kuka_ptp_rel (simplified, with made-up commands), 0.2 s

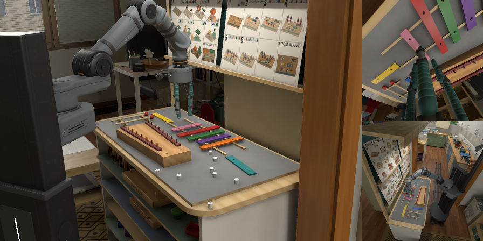R joints 15 0 50 83 -15 55 -1, 631 -149 90, -1 0 -100, -47 -88 0, 52. Torso joints 764. Base. Camera -839 -883 586, 85 43 -31, 44 -90 -4

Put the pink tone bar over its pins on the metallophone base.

PTP_REL {A1 0.13, A2 0.74, A3 5.65, A4 -5.48, A5 -0.07, A6 0.30, A7 2.75}
